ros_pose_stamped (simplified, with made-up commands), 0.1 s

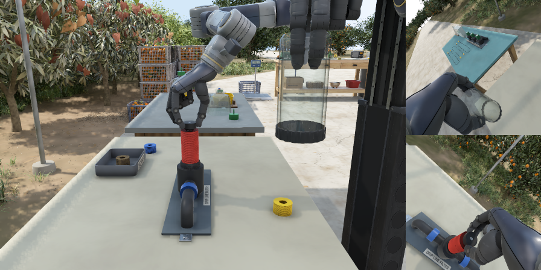R 516 5 194, 0 1 -100, 98 -22 0, 23, tips 14 25 124, 24 62 126, 7 64 125, -10 42 56, -22 42 51. L 481 380 356, 0 0 -100, -55 -84 0, 50, tips 15 -13 124, 23 -78 126, 5 -77 125, -10 -43 56, -22 -41 51. Base. Camera 717 707 369, -31 -91 -27, -95 32 -1
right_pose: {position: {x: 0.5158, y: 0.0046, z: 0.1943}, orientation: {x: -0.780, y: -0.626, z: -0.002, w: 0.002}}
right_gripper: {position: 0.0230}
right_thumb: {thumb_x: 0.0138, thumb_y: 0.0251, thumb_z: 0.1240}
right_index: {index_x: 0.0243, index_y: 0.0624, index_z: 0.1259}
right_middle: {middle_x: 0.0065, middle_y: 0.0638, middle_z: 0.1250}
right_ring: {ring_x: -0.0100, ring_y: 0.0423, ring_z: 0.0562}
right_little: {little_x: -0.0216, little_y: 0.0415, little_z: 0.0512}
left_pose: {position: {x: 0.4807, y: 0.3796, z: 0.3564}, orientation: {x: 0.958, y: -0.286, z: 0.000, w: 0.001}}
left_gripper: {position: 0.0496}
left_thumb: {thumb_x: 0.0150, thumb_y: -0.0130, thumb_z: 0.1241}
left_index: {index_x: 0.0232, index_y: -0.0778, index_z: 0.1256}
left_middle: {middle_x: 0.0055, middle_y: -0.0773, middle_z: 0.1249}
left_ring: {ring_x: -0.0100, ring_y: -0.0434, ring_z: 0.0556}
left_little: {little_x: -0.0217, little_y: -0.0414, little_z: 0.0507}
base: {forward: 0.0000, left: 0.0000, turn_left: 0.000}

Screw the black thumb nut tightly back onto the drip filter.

right_pose: {position: {x: 0.5158, y: 0.0053, z: 0.1946}, orientation: {x: -0.898, y: -0.439, z: 0.002, w: 0.000}}
right_gripper: {position: 0.0085}
right_thumb: {thumb_x: 0.0178, thumb_y: 0.0457, thumb_z: 0.1180}
right_index: {index_x: 0.0218, index_y: 0.0503, index_z: 0.1218}
right_middle: {middle_x: 0.0056, middle_y: 0.0532, middle_z: 0.1210}
right_ring: {ring_x: -0.0100, ring_y: 0.0429, ring_z: 0.0555}
right_little: {little_x: -0.0212, little_y: 0.0415, little_z: 0.0511}
left_pose: {position: {x: 0.4807, y: 0.3798, z: 0.3568}, orientation: {x: 0.958, y: -0.286, z: 0.001, w: 0.001}}
left_gripper: {position: 0.0346}
left_thumb: {thumb_x: 0.0191, thumb_y: -0.0638, thumb_z: 0.1052}
left_index: {index_x: 0.0209, index_y: -0.0503, index_z: 0.1185}
left_middle: {middle_x: 0.0062, middle_y: -0.0514, middle_z: 0.1146}
left_ring: {ring_x: -0.0103, ring_y: -0.0428, ring_z: 0.0556}
left_little: {little_x: -0.0213, little_y: -0.0414, little_z: 0.0507}
base: {forward: -0.0001, left: 0.0000, turn_left: 0.000}
